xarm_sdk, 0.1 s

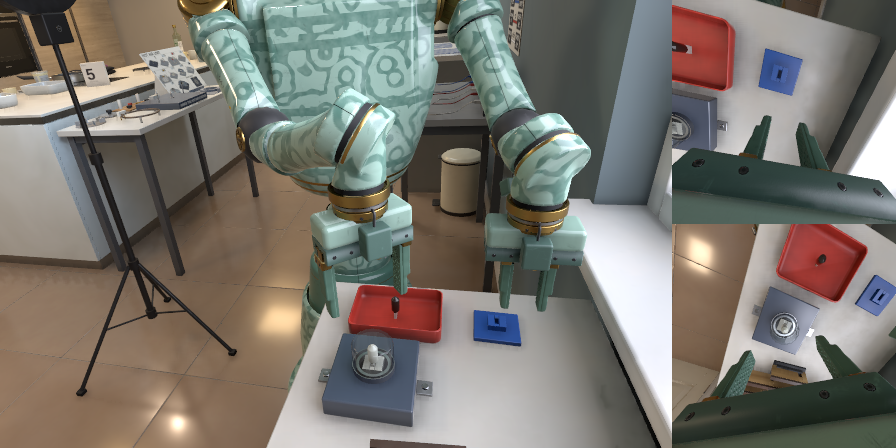R 538 -12 159, 0 1 -100, -34 94 1, 85. L 516 203 108, -1 0 -100, 29 96 0, 36. Base. Camera 979 -44 490, -89 0 -46, 5 100 -9
right.set_servo_cartesian([538.3, -11.9, 159.0, 179.2, 0.1, -160.2])
right.set_gripper_position(659)
left.set_servo_cartesian([516.0, 203.4, 108.1, 180.0, -0.6, 163.3])
left.set_gripper_position(275)
base.move(0.0, 0.0, 0.0)

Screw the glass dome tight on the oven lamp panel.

finish()
